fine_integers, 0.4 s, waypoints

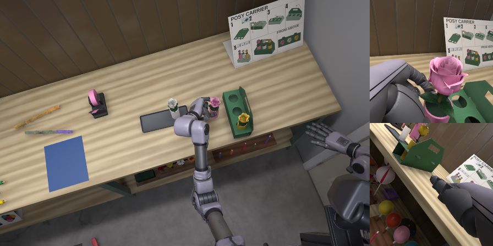R 474 -238 855, 20 17 -97, 72 65 26, 28, tips 56 104 74, 30 140 101, 5 153 102, -20 144 98, -44 120 89. L 655 242 968, 9 -66 -74, -99 -14 1, 23, tips 15 -20 124, 23 -71 126, 5 -45 63, -12 -43 56, -28 -40 51. Base. Camera 167 311 2144, 34 5 -94, -7 -99 -8
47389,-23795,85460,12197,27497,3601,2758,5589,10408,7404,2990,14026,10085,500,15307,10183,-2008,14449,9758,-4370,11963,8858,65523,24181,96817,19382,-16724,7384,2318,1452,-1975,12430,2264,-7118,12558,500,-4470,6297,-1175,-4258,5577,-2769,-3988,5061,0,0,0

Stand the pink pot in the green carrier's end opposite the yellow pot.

47386,-23730,85453,12200,27509,3636,2757,5581,10416,7403,2987,14301,9712,500,15310,10178,-2020,14459,9745,-4446,12158,8575,73973,17423,96492,17959,-17924,6835,775,1678,-3521,12147,2163,-5699,12241,500,-4472,6288,-1164,-4263,5569,-2746,-3996,5054,-6,8,-1
